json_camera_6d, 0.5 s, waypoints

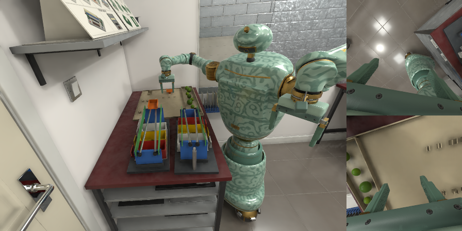R -41 -181 1212, 6 88 46, -100 6 2, 70. L 386 59 535, 5 87 50, -60 -37 71, 110. Base. Camera 592, -6 -86 -50
{"right": {"position": [-0.041, -0.181, 1.212], "rotation": [0.005, 0.465, -0.885, -0.998, 0.057, 0.025], "gripper": 0.070}, "left": {"position": [0.386, 0.059, 0.535], "rotation": [-0.796, 0.338, -0.502, -0.603, -0.369, 0.707], "gripper": 0.110}, "base": [0.000, 0.000, 0.000]}

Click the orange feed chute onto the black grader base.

{"right": {"position": [-0.042, -0.265, 1.398], "rotation": [0.032, 0.491, -0.871, -0.998, 0.068, 0.001], "gripper": 0.070}, "left": {"position": [0.385, 0.059, 0.535], "rotation": [-0.796, 0.338, -0.502, -0.603, -0.368, 0.708], "gripper": 0.110}, "base": [0.000, 0.000, 0.000]}
